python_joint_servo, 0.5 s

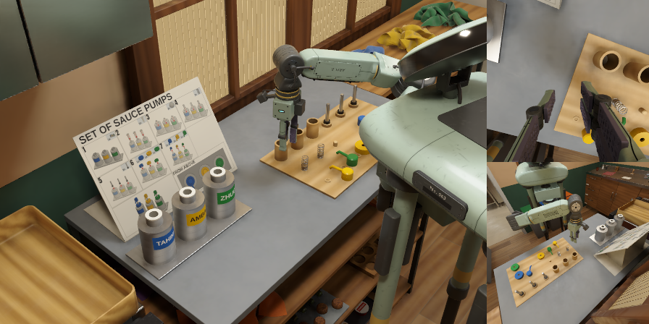R joints 50 106 -65 117 -64 103 38, 597 86 134, 0 0 -100, 58 -81 0, 37. Torso joints 609. Base. Camera -486 831 1042, 70 -39 -60, -50 -86 -3
arm.servo_j([0.871, 1.858, -1.142, 2.047, -1.112, 1.792, 0.668])
arm.gripper.move(0.037)
torso.move(0.609)
base.move(0.000, 0.000, 0.000)

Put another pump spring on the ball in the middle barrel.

arm.servo_j([1.195, 1.823, -1.230, 2.081, -1.181, 1.730, 0.308])
